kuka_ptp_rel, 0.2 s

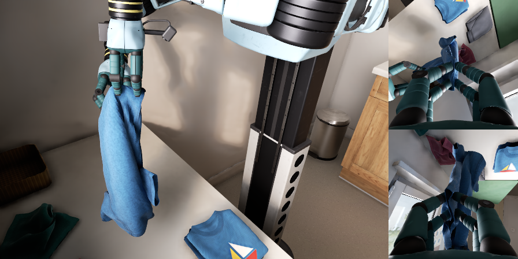R joints 49 60 -67 117 -112 37 69, 501 -93 385, 44 63 -64, -89 37 -25, 0, tips 19 -10 129, 19 6 127, -19 7 129, -19 -7 129. L joints 95 15 -85 84 -94 98 126, 506 23 494, 12 7 -99, 52 85 12, 0, tips 19 9 128, 19 -7 128, -19 -9 129, -19 7 128. Torso joints 941. Base. Camera 728 520 759, -51 -65 -56, -79 61 3

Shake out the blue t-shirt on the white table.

R: PTP_REL {A1 3.40, A2 0.70, A3 0.30, A4 1.13, A5 1.70, A6 7.33, A7 -1.52}
L: PTP_REL {A1 0.09, A2 0.10, A3 -0.33, A4 1.45, A5 -0.67, A6 -0.69, A7 -6.00}
